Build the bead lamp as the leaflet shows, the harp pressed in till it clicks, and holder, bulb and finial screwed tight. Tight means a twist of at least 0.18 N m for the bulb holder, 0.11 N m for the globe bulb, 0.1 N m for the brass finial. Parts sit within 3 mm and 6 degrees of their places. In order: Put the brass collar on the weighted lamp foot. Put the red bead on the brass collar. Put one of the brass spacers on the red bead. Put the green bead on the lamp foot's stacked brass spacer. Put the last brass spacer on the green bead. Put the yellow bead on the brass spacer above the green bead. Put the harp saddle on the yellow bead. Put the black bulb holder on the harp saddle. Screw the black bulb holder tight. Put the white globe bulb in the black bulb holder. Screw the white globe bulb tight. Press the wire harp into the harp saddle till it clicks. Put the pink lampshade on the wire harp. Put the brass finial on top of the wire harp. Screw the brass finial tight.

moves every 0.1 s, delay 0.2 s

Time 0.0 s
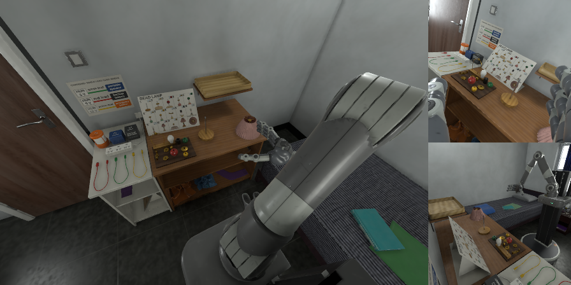C547 R543635377419507558554471579152t500408676i530590678m500590678r470590678e566542307

hold
B503500495
B512500484
B523499468
R500501502 B533499453
B541498443
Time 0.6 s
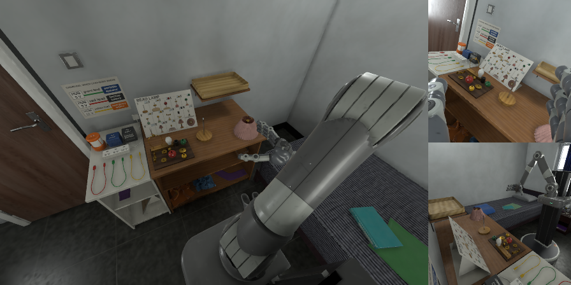C547 R543634377419507558554471579152t500408676i530590678m500590678r470590678e565542307

B547497434
B550497431
B549497433
B545497437
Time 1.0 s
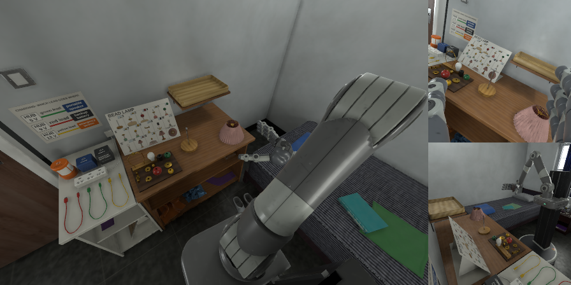C547 R544634377419507558554471579152t500408676i530590678m500590678r470590678e566542305

B539498446
B531499459
B521499472
B509500486
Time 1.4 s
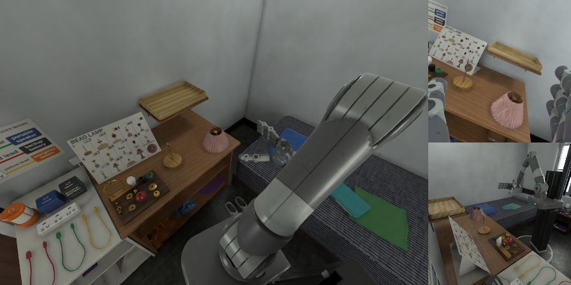C547 R544635377419507558554471579152t500408676i530590678m500590678r470590678e566542306

R500499499
hold
R499500500
hold
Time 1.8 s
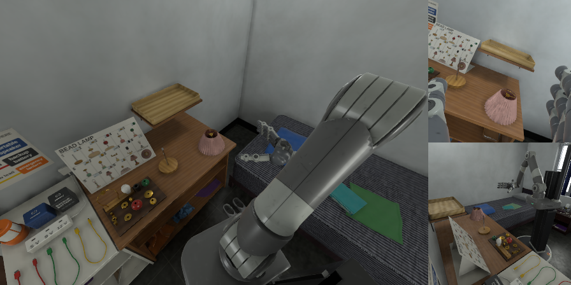C547 R544634377419507558554471579152t500408676i530590678m500590678r470590678e566542307

hold
hold
hold
hold
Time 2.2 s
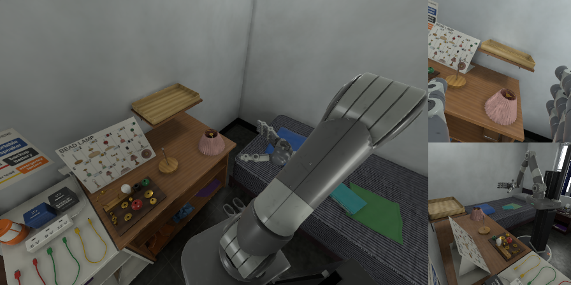C547 R543635377419507558554471579152t500408676i530590678m500590678r470590678e566542307

Ri500505498r500505498
Ri500516492r500516492
Ri500522488r500522488
Ri500522486r500522486
Ri500516489r500516489
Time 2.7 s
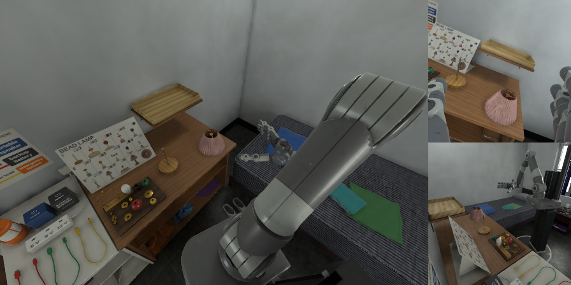C547 R543635377419507558554471579152t500408676i530600674m500590678r470600674e566542307

Ri500512491r500512491
Ri500508494r500508494
Ri500505496r500505496
R499500500t500503500m500497500
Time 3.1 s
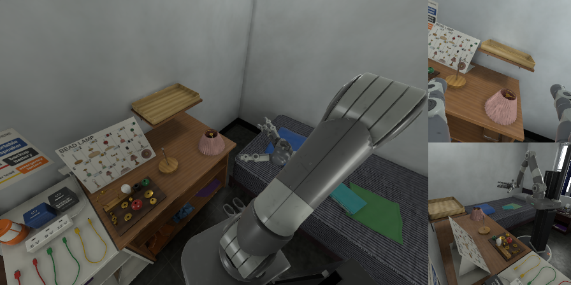C547 R543635377419507558554471579152t500407676i530621660m500590678r470621660e566542307

R490503502498499498500t500512500m500489500
R479507506496499496500m500489500
R466510509494498494500t500510499m500489499
R457513511493497493500t500508499m500490499
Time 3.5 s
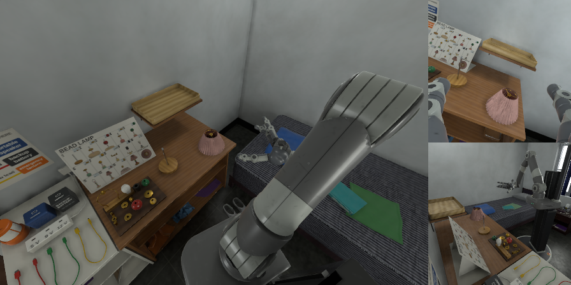C547 R540636378419510557553471580144t500415677i530624657m500582679r470624657e564541307

R453514511492497491500t500507500m500489500
R452514510491497490500t500507500m500488500
R451514508492497490500t500507500m500488500
R451515506492497490500t500507500m500488500
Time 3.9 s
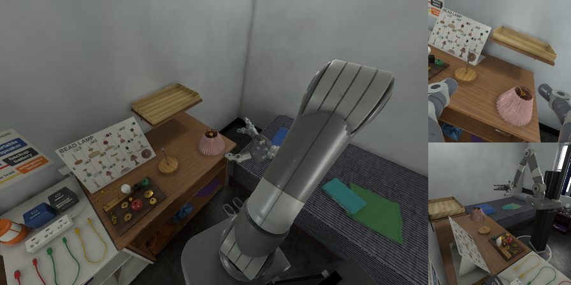C547 R522642382418525552546475585121t500425676i530624657m500569678r470624657e553538310

R451514504492497489500t500508500m500488500
R450514502493496489500t500508499m500488500
R450514500493496489500t500509500m500488496
R451515499493496489500t500509500m500488490
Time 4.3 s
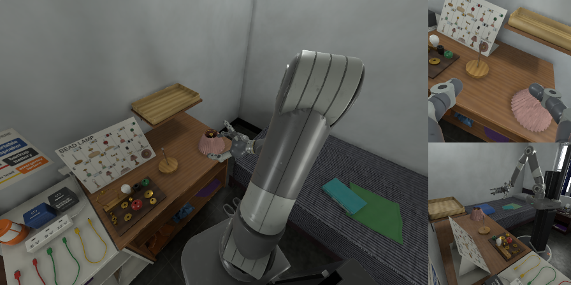C547 R500649385420542543538479590098t500433676i530624657m500554678r470624657e540534310

R451515496494496489500t500510500m500493493
R450514494494496488500t500510500m500495493
R451514492495496488500t500510500m500496493
R451514490495496489500t500511493
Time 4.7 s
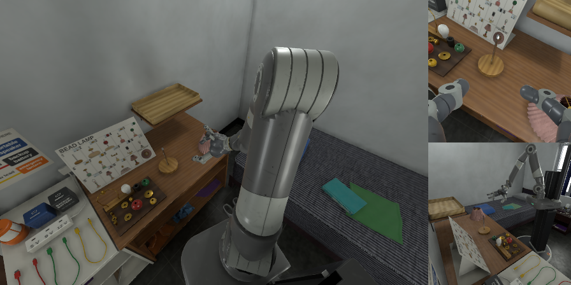C547 R478656383425558532528484595074t500443676i530624657m500540670r470624657e530532309

R452514488495496489500t500512489
R452514486495496488500t500510488
R452513484496495489500t500507500i500498502m500493498r500498502
R453513482497495489500t500496504i500501500m500501500r500501500
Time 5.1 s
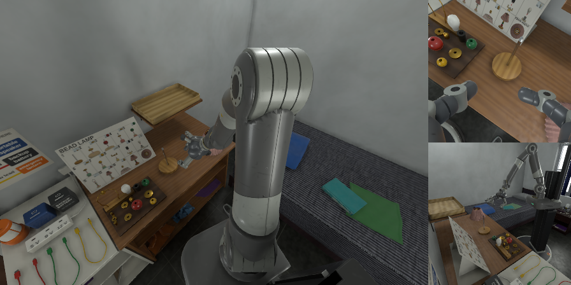C547 R457663379435573522519488597056t500457669i530624657m500536663r470624657e520532309

R455513481497495489500t500499498m500502500
R458512480497496490500t500503495m500499500
R459512479497496490500t500499497m500501500e473506504
R459513477497496490500t500500496e471508504
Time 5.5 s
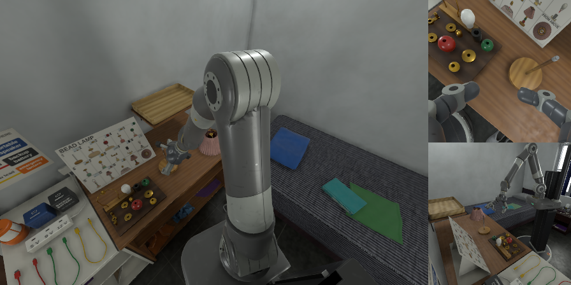C547 R437669370446583513510491599053t500460667i530624658m500536663r470624658e510533311

R459517477497496491500t500500497e467511505
R460523477498496491500e463515506
R465531480498496491500e460519508
R471537483498497493500
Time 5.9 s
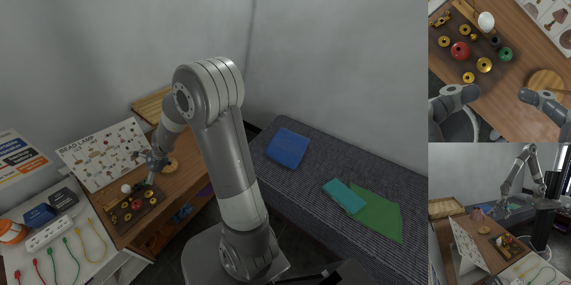C547 R419676360458591506502494600051t500461662i530624658m500536663r470624658e497537313

R478542487499498495500
R486545491500498497500
R492540495
R498531499500500500500
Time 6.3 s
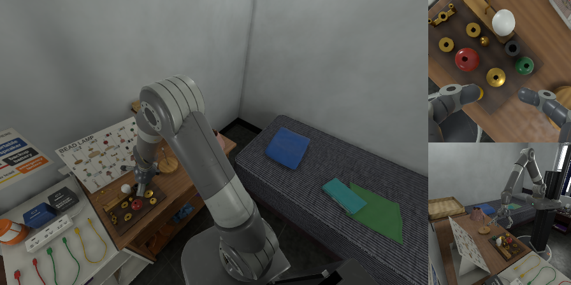C547 R407694354467595502497497600051t500461661i530624658m500536663r470624658e479547318

R501518500
hold
hold
hold
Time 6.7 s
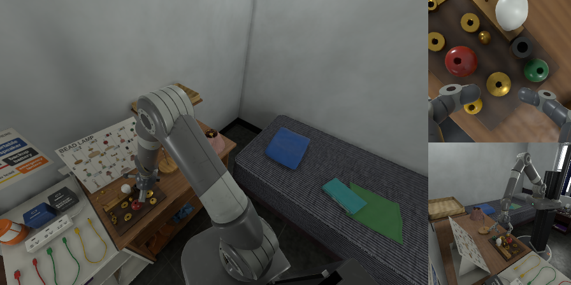C547 R406705352468595502496497600051t500461661i530624658m500536663r470624658e472556324

R500500500
R500502500
R500509500
R500517501
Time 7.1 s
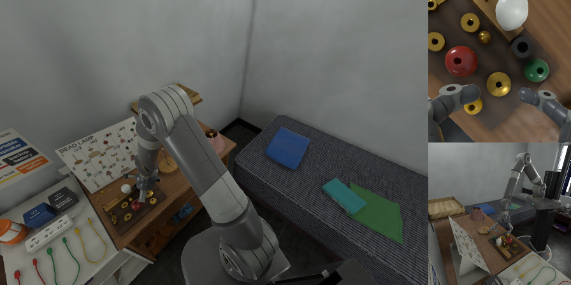C547 R406705353468595502497497600051t500461661i530624658m500536663r470624658e473556324

R500522501
R500522501501500500500
R500517500
R500511499
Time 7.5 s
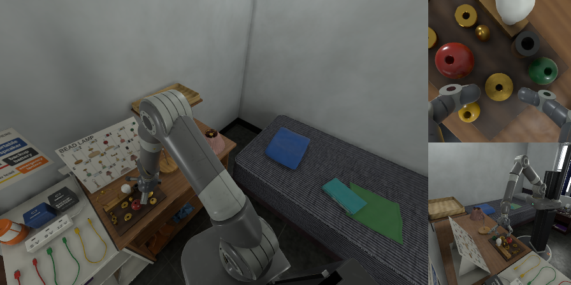C547 R406713353468595502496497600051t500461661i530624658m500536663r470624658e471560328

R500508500
R500507500
R500504500
hold
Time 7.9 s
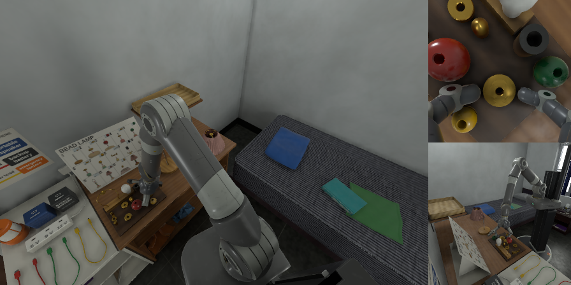C547 R405718353468595502496496600051t500461661i530624658m500536663r470624658e469565331

hold
hold
hold
Rt500499501
hold
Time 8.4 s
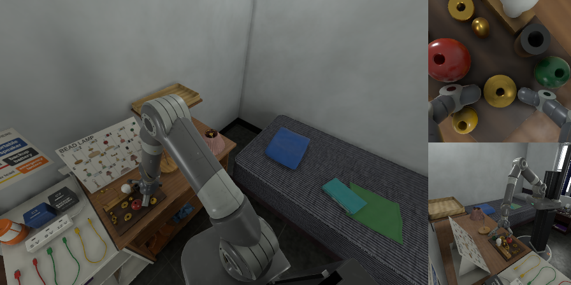C547 R405718353468595502496497600051t500462660i530624658m500536663r470624658e469565332

Rt500506498m500494497
R500501501t500512498m500488497
R500500501t500512498m500489498
Rt500504500m500499500
Rt500496500i500500499m500496498r500500499
Rt500497500i500498502m500494497r500498502
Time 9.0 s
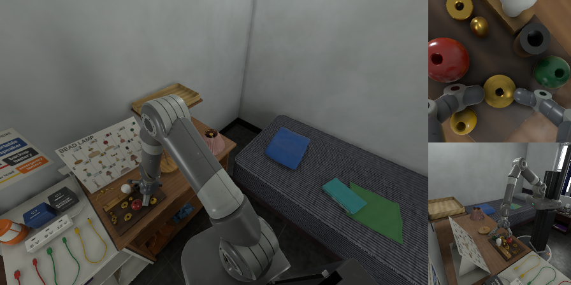C547 R405718353468595502497496600038t500468659i530624658m500530661r470624658e469565332

R501500500i500496503r500496503
R500496499t500503498i500497502m500492498r500497502
R500489499t500504498i500497502r500497502
R500477500t500506497i500499501m500493498r500499501
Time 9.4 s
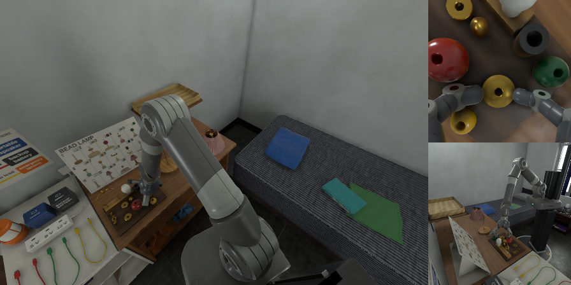C547 R406718353468595503497496600039t500466659i530619662m500528660r470620662e469565332

R500465500t500505498i500499501m500494498r500499501
R500454501i500499501m500493498r500499501
R501448503t500505498i500497502m500492497r500497502
R503447507499497499500t500506498i500497502m500491497r500497502
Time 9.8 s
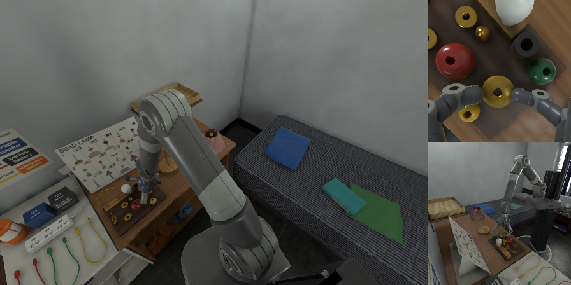C547 R406709353468595503497496600037t500466658i530613667m500527660r470613667e471558326

R506449514499495499500i500498502m500490496r500498502
R509453522500492500500i500497502r500497502
R514458530500489500500t500507497i500498501r500498501
R517465539499487499500
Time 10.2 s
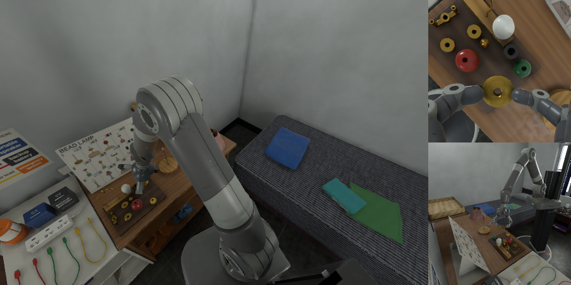C547 R407686356468595501493496600037t500466658i530610669m500527661r470610669e479545315

R519474545499485499500
R520483548499483500500
R522490549500482500500
R523494550500483500500
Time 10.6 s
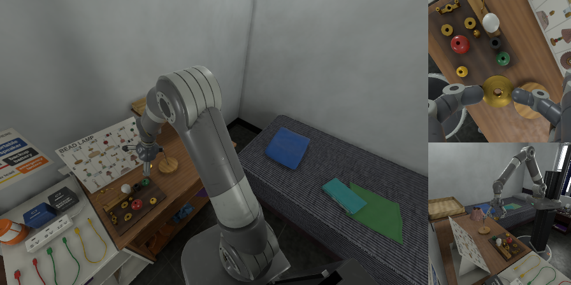C547 R414670371469595495474496596037t500466658i530603673m500527661r470603673e488543319

R522495550500483500500
R521496549500483500500
R519497544500485500500
R515497533500489500500
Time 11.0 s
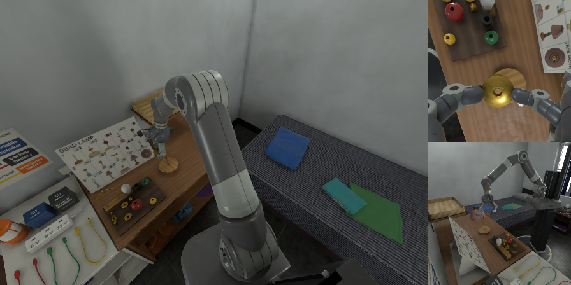C547 R423667393471595487449496586037t500466658i530603674m500527661r470603674e493551333

R509498521500492500500
R504499509
R501500503
Rt500505498m500492497
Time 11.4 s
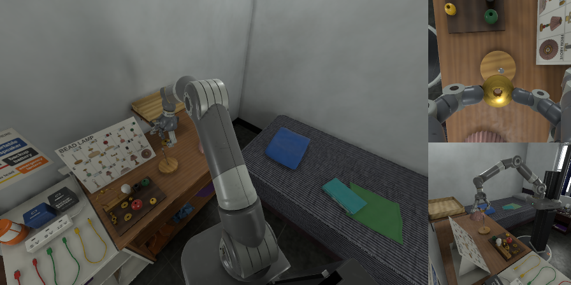C547 R430666408474595481434497575037t500466658i530603674m500527661r470603674e494560343

Rt500503499i500506496m500495498r500506496
R496501497500500499500i500508495r500508495
R488505492500500497500i500509494r500509494
R482509488500500496500i500508494r500508494
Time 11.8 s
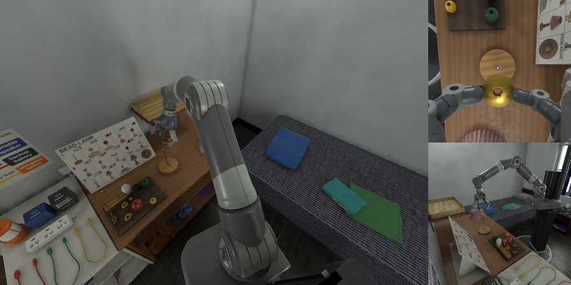C547 R430666408474595481433497574037t500466659i530603673m500527661r470603673e494561343

R483512489500500497500t500504498m500494497
R490512493500500498500i500504497m500495498r500504497
R497510498
R499509500i500506496m500494497r500506496
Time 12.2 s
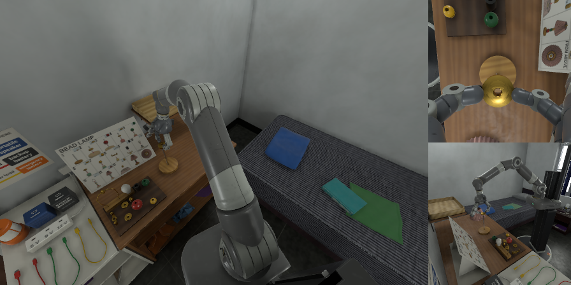C547 R424670404479596481433500574037t500466659i530607671m500527661r470607671e489562343

R500509500i500505497m500493497r500505497
R500512499t500505498i500502498m500492496r500502498
R500518500i500499501m500491496r500499501
R500522500502500498500i500496502m500492496r500496502
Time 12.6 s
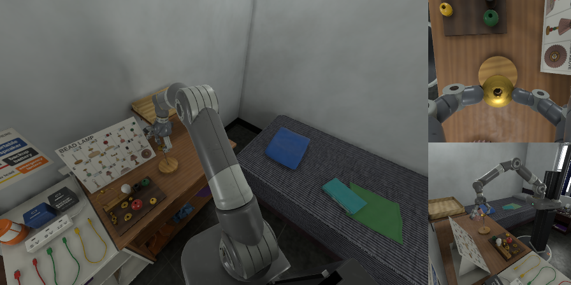C547 R423674404479596481433500574037t500466658i530611668m500527661r470611668e487564344

R499518499505500494500t500503499i500495503m500494498r500495503
R499513498509500491500i500498501r500498501
R499511498511500489500t500504498i500498501m500494497r500497501
R498511498512500487500t500505498i500497502m500493497r500497502
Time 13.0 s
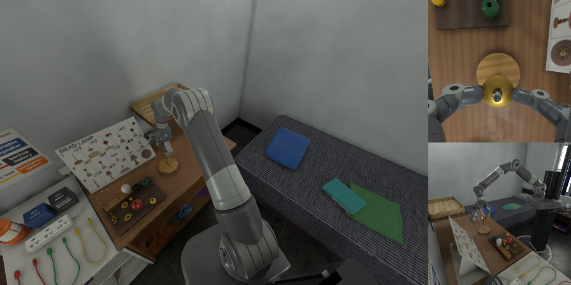C547 R423683404485598486433501574037t500466659i530607671m500527661r470607671e484567344

R498511498512500486500i500496502m500492496r500495503
R498511498513500486500t500506498i500495502m500491496r500494503
R498511499513500486500i500496502m500490496r500496502
R499511498513500486500t500507498i500495502r500497501
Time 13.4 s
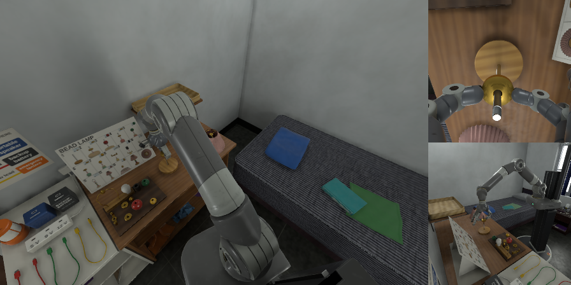C547 R423688404504600503434501575037t500466658i530603673m500527660r470603673e473566336

R499512498513499486500i500494503r500496501
R498511499512499487500r500496502
R499512499511500488500r500497501
R499514499509500490500
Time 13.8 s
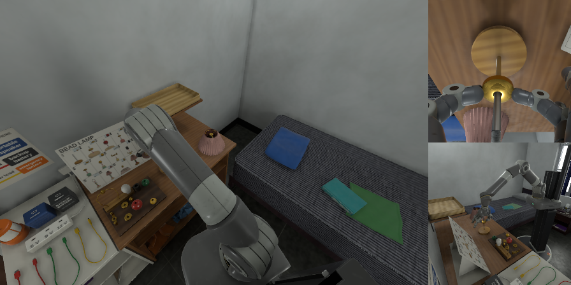C547 R423693403524595521433500574037t500466659i530597675m500527660r470597675e459570327

R499519500505500494500
R500523500502500497500
R501525500t500506497m500491496
R500525500501499500500t500504498m500494497
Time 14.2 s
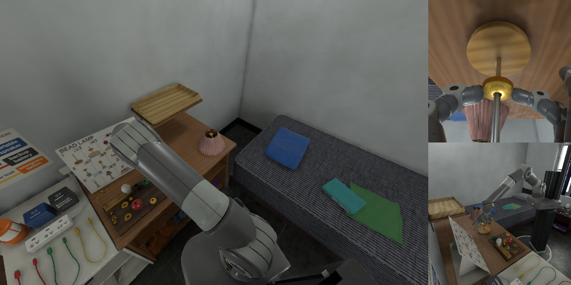C547 R423700403535589531434500575037t500466659i530595676m500527660r470595676e449578321

R500524500i500503498m500495498r500503499
R500522500i500506497r500506497
R500517500i500507496r500507497
R500511500i500506497r500506497
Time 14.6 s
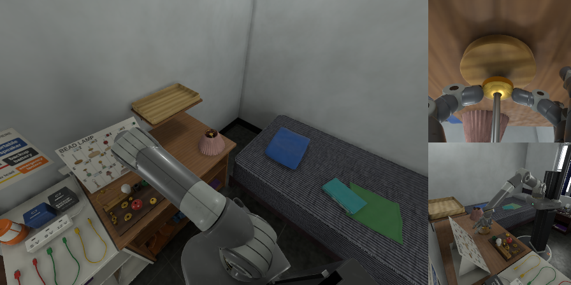C547 R423710403535588532433500574037t500466659i530596676m500527660r470596675e446585322

hold
R500501500
Ri500501499r500502499
Rm500494497r500501500
Rt500503499i500501500m500496498
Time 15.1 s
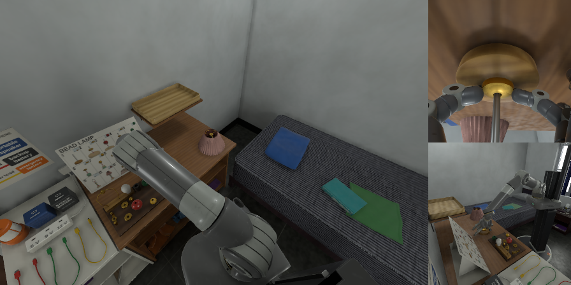C547 R423714403535588532433500574037t500466659i530603672m500527660r470604672e445589323

Rt500501500i500500501m500499500r500499500
Rt500499500i500499501m500501500
Rt500497500m500503500r500499500
Rt500495500m500504500
Rt500495501m500505500
R499496499t500499500i500508495m500505500r500508495
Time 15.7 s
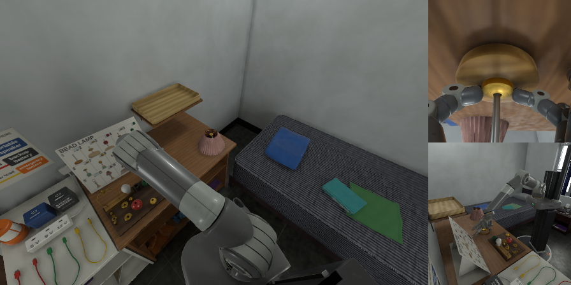C547 R423714403535588532433500574039t500465659i530603673m500528660r470603672e445589323

R496489496t500501499i500515490m500503500r500513492
R493482493t500502499i500516489r500514491
R492478492i500513490r500511492
R492477492t500502500i500508494r500509493
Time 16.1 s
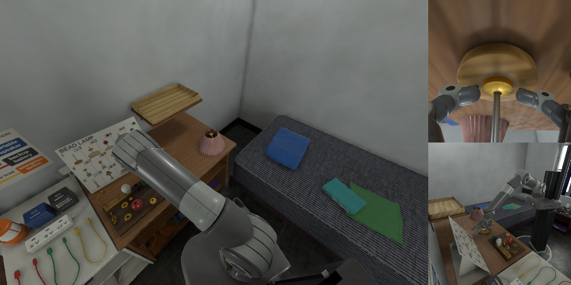C547 R422712403535588532433500574048t500462659i530610668m500533660r470609668e445587322

R493480493i500505496r500507495
R494485495
R497493498i500501499r500502498
R499498500
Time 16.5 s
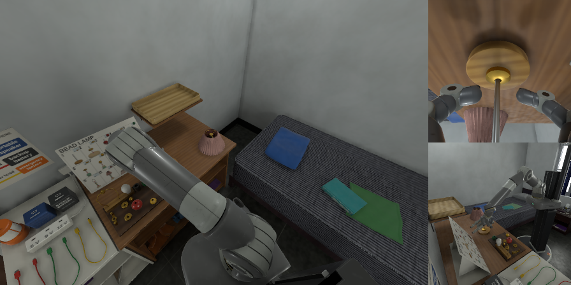C547 R418703399534588532433499574046t500464658i530624658m500533660r470623659e446581319

hold
hold
Rt500499501m500501501
Rt500490510m500511509
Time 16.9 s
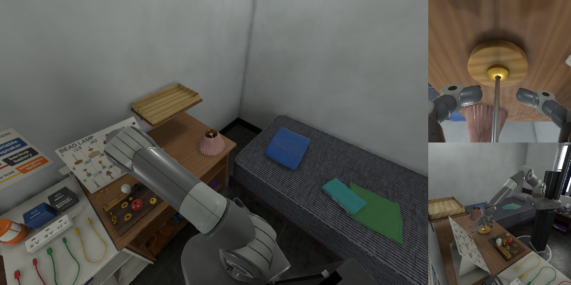C547 R417701399535588532433500574046t500464658i530625657m500533660r470624657e446581318

Rt500473518m500531518
Rt500457518m500546516
Rt500457509m500538508
Rt500469501m500522501
Rt500483497m500512499
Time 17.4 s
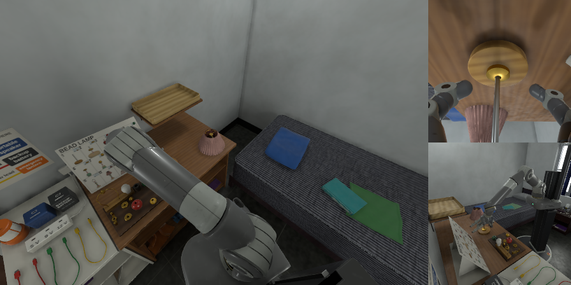C547 R417701399535588532433500574102t500440676i530625657m500565678r470625657e446581318

Rm500506499
Rt500498499
R500495500t500506500m500493500
R500484500500501500500t500511500m500488500
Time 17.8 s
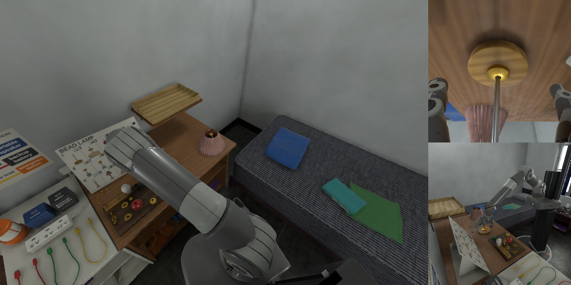C547 R417701399535588532433500574152t500408677i530625657m500590678r470625657e446581318

R500471498499502501500t500510499m500489499
R499459495498504502500t500509499m500490499
R497454492498507504500t500507499m500489499
R495458488497512506500t500507500m500488500
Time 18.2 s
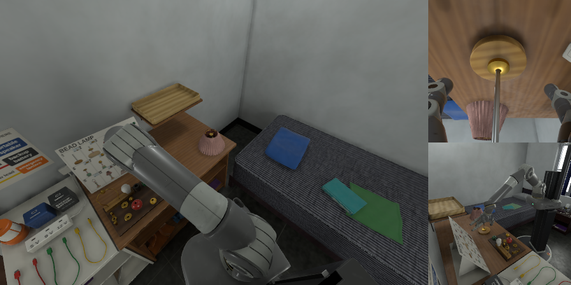C547 R417694398535589531434500575137t500418677i530625657m500579679r470625657e448577317

R495467484496515507500t500507499m500488500
R494477483495516508500t500507499m500487500
R494484482495516508500t500508499m500488500
R494489482496515509500t500508500m500488500
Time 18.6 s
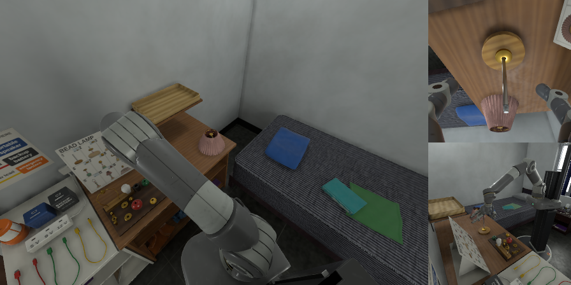C547 R415677393531592522447497585115t500426676i530625657m500565678r470625657e454566314

R495494482497515509500t500509500m500488500
R495497482498516509500t500509500m500495500
R495499482499516510500t500510500m500495500
R495501481499515510500t500510500m500496500
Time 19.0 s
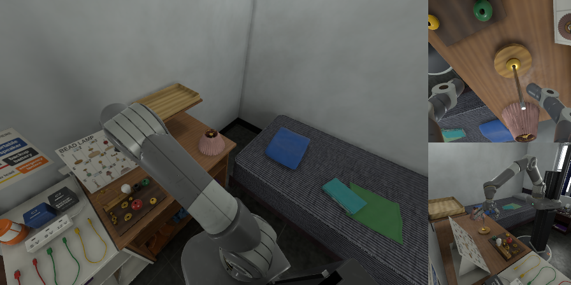C547 R413672385522597511468497595091t500435676i530625657m500550678r470625657e458560313

R495501481500515510500t500510500
R495503482500516510500t500510500
R495504481501516510500t500505500i500499501m500491499r500499501
R495504481502515510500t500501500i500500499m500499500r500500501
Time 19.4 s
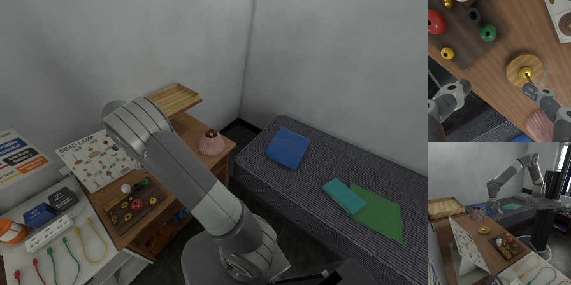C547 R410672376509599506493494600075t500446676i530625657m500545678r470625657e463554310

R494504480502515510500t500503500i500499500m500497500
R495505481502515509500t500504500i500501499m500504501
R495505481503515509500
R494504480504515509500r500502498
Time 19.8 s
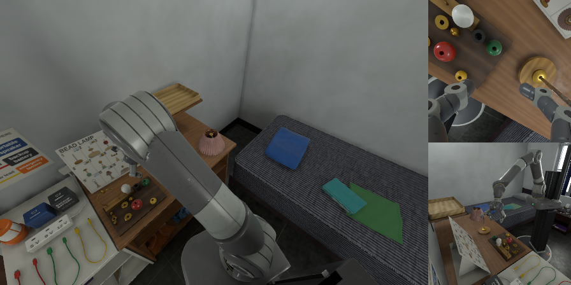C547 R407674368496600508518493598067t500451676i530623657m500541678r470625657e466549304

R494504479505515509500m500501500
R494505480506515509500
R495505480506515508500
R494505479506515507500
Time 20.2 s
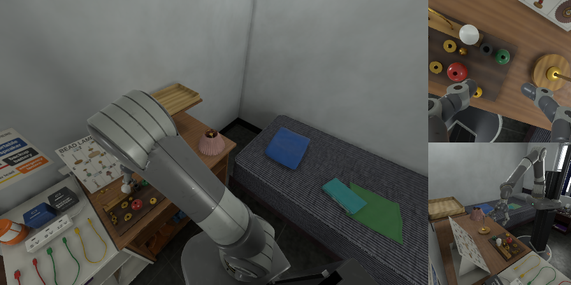C547 R404676359485598516541491591066t500454676i530625656m500543678r470623659e468544296

R494505479507515507500
R493506479508515507500
R493506479508515506500e485509456
R493508480508515505500e483514453
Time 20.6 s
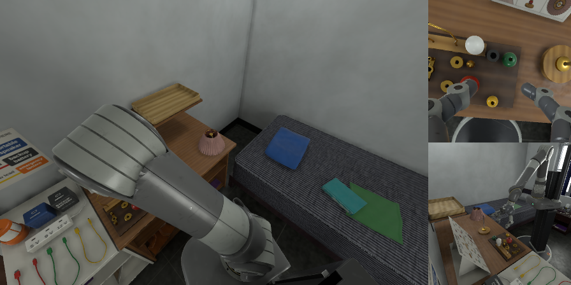C547 R402678351479594529562490577066t500454676i530625657m500543678r470623659e466543283

R493511481509515505500e480521446
R493515479509515505500
R493521479509515504500
R494530482509513503500
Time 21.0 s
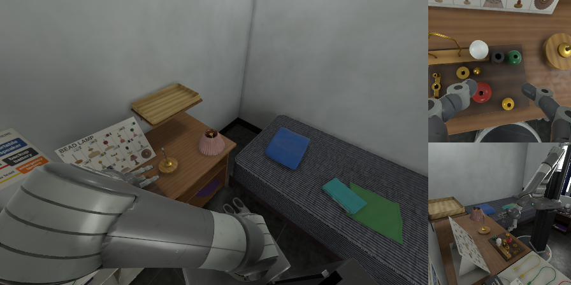C547 R399682342480587544579488560066t500454676i530625657m500543678r470623659e459549262

R495535487508510502500
R497532493505505501500
R500524497
R501512500500500500500
